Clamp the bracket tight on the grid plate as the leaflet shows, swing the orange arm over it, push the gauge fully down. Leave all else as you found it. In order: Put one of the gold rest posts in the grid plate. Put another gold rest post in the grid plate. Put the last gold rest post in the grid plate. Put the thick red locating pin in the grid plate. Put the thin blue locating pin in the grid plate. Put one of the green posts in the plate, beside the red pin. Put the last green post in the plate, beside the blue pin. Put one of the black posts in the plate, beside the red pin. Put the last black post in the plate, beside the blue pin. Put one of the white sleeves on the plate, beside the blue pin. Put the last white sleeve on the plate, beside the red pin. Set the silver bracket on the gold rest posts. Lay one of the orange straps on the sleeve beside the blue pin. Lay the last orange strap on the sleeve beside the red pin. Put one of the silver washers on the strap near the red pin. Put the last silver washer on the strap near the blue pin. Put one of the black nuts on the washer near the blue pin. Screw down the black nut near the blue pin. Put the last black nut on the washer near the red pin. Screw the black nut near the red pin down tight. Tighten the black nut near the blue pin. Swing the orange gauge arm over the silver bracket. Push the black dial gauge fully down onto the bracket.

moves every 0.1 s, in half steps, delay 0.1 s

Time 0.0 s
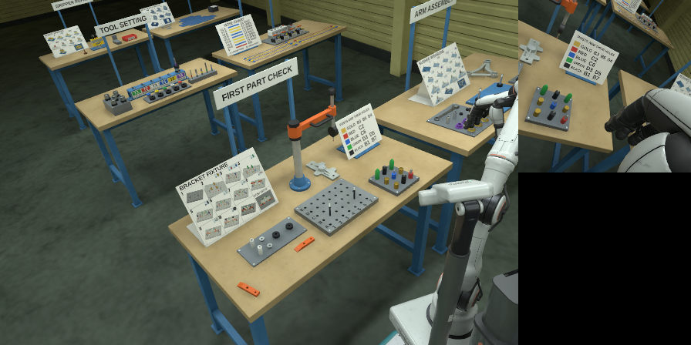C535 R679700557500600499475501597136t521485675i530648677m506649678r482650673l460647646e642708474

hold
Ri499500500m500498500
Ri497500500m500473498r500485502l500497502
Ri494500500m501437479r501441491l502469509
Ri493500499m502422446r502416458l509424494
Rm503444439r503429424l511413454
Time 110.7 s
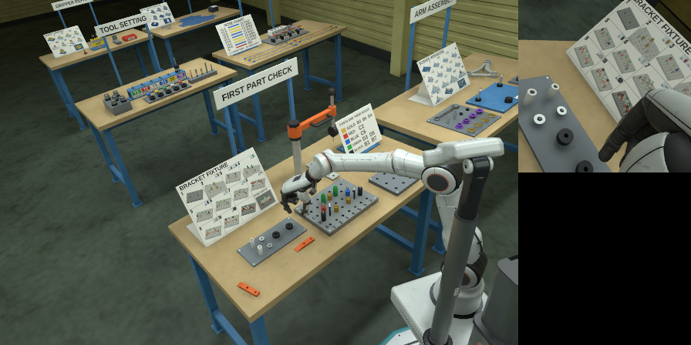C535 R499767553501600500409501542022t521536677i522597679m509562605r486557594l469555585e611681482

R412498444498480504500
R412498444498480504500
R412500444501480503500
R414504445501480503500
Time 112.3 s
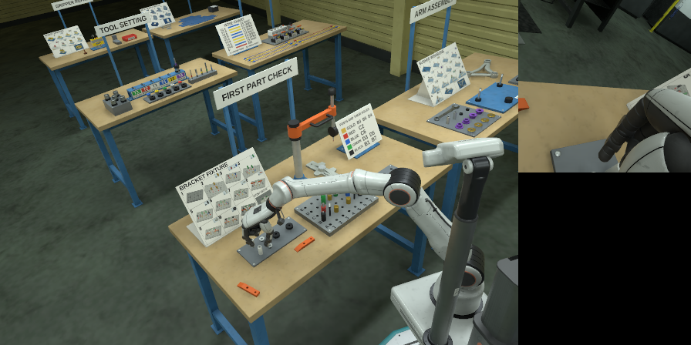C535 R460783530500600500401500512022t521536677i522597679m509562606r486557594l469555585e585694488

R500528504
R502522501
R503512499
R503504499
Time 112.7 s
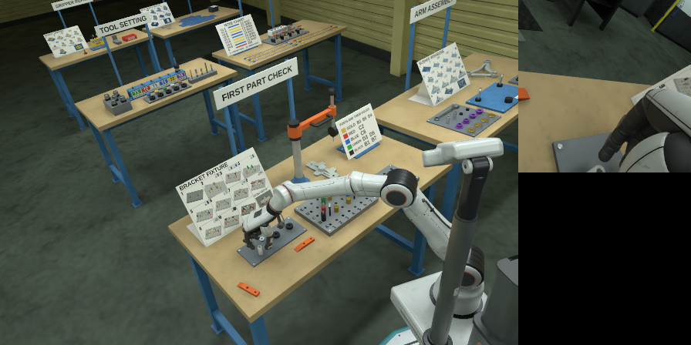C535 R459789531500600500401500512022t521536677i522597679m509562606r486557594l469555585e583695489

R503500499
hold
hold
R502498496t500503500i499496500
R502496496498500499500t500505500i499494500
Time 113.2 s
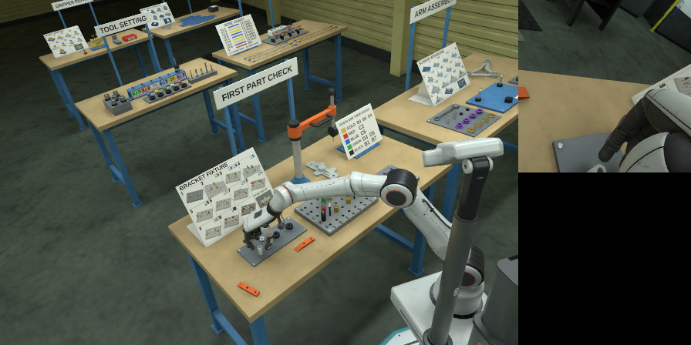C535 R459790531500600500401500512022t521536677i522597679m509562606r486557594l469555585e583695489

R502496496t500505500i500493500
Rt500505500i501493500
Rt500504500i501493500
Rt500504500i501493500
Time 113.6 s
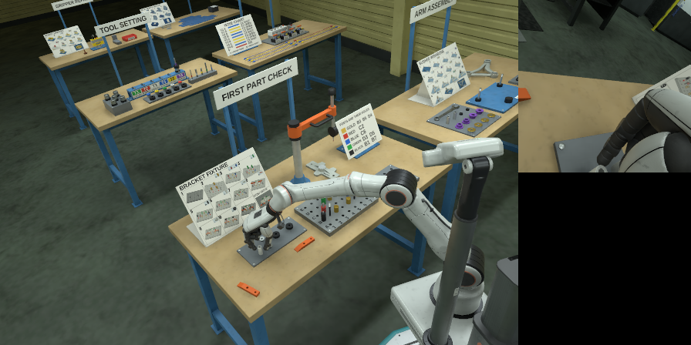C535 R459789530500600499401500512011t521543677i522588679m509562606r486557594l469555585e583696489

Rt500505500i501493500
Rt500505500i501493500
Rt500505500i501493500
Rt500503499i500495498
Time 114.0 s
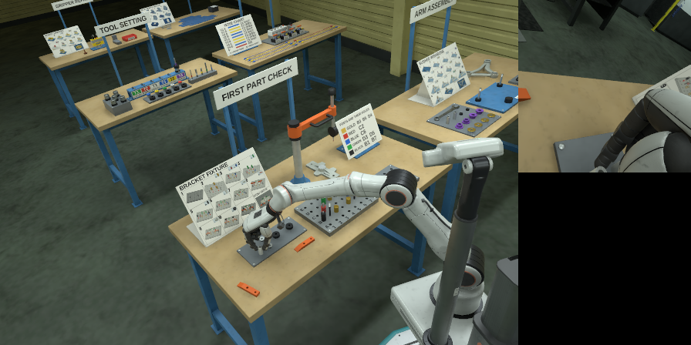C535 R459789530500600500401500512004t521547677i523582679m509562606r486557594l469555585e583696489

Rt501508497i501489496m500500496r500501497l501501497
Rt501514495i502485493m500499495r500500496l501501496
R503496499t502516495i503485494r500500496
R503490499i503484495m500500495r500500496l501501496
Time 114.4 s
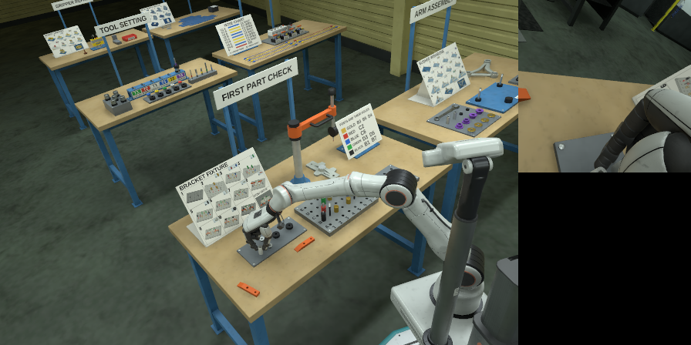C535 R459789530500600499401500512002t521547676i523580678m509561601r486557590l470556581e583696489

R503470499m500500495r500500496
R504446500t501515496r499500496l501501497
R515420505m500500496r499501496l500501497
R531410515m500500496r500501496l500501497
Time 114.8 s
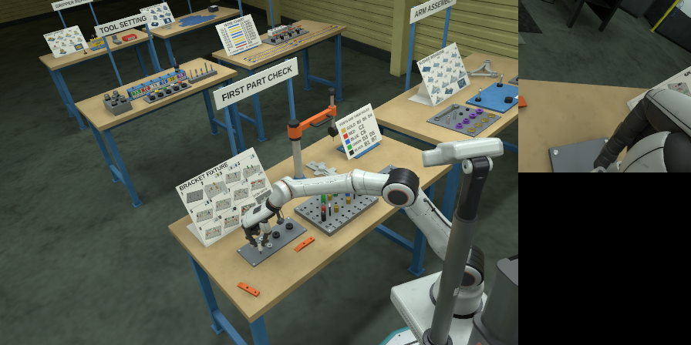C535 R460782531500600500401500512002t521547676i523580679m509562597r486557586l470557578e584695488

R556430532
R580462546m500500496r500501497l500501497
R594484554
R595488555t503516495m500501497r499502498l500501497
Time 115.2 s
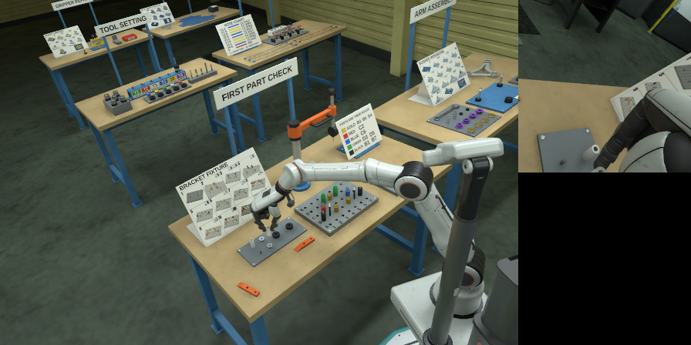C535 R475769540499600500401499513002t521547676i523580679m509562591r486558581l469559574e596687488

R597492556
R595494555m500502498r499502498
R597494556
R597494556
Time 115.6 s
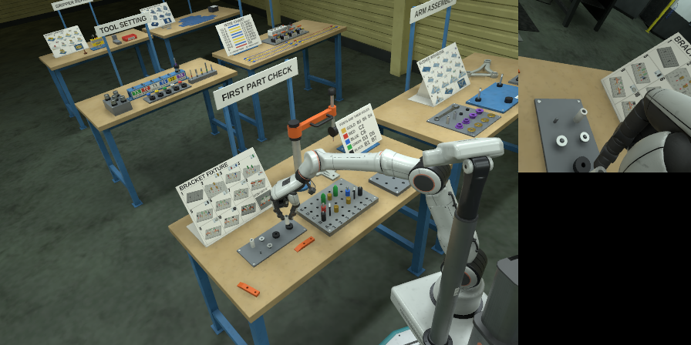C535 R493768551499600500401499512003t522548676i523581679m509564589r486560580l469559572e605684487

R596492554
R595494555
R597494556
R597494556
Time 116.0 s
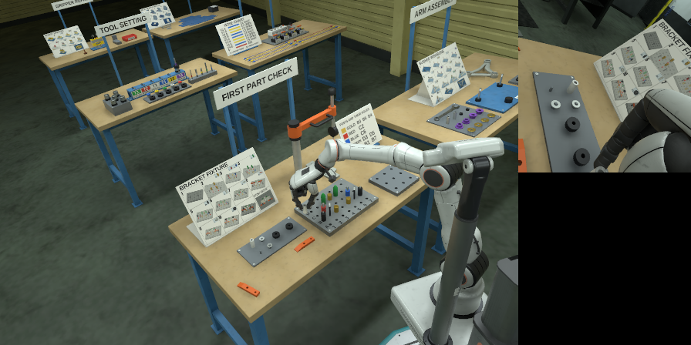C535 R513766563499600500401499513003t522548676i523581679m509564589r485560579l469559572e613681487

R596492554
R598492554502498496500
R597494556
R597494556499500497500
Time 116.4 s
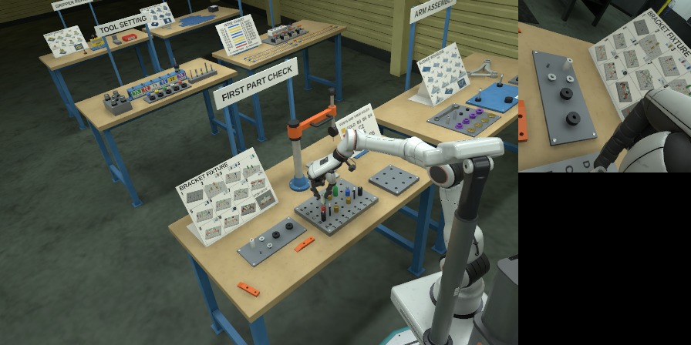C535 R533764575499600500401499512003t522548676i523581679m509564589r485560579l469559572e619680488

R595494555
R597494556
R597494556
R595494555
